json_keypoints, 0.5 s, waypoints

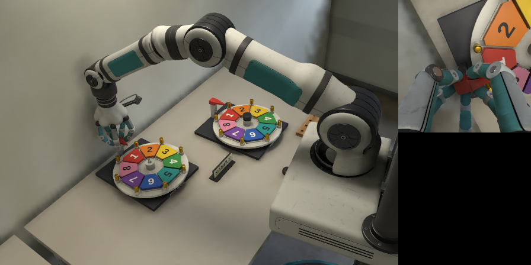R 760 1 95, 0 0 -100, -9 100 0, 26, tips 0 -19 145, 22 -10 145, 12 21 146, -10 17 146, -21 -7 146. Base. Camera 13 726 912, 40 -67 -63, -89 -46 -7
{"arm": {"points": [760.1, 1.5, 214.5, 762.6, -22.0, 94.6, 758.3, 23.9, 94.4], "thumb": [0.0, -19.2, 145.4], "index": [22.1, -10.5, 145.2], "middle": [11.6, 21.2, 145.9], "ring": [-10.1, 16.9, 146.2], "little": [-20.8, -6.8, 145.6]}, "base": [0.0, 0.0, 0.000]}

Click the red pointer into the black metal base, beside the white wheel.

{"arm": {"points": [760.2, 2.1, 213.5, 763.3, -33.9, 93.7, 757.2, 36.7, 93.3], "thumb": [0.0, -31.7, 145.4], "index": [34.9, -11.5, 146.3], "middle": [19.5, 28.1, 145.9], "ring": [-18.9, 26.8, 145.7], "little": [-31.4, -10.5, 145.6]}, "base": [0.2, 0.0, 0.000]}
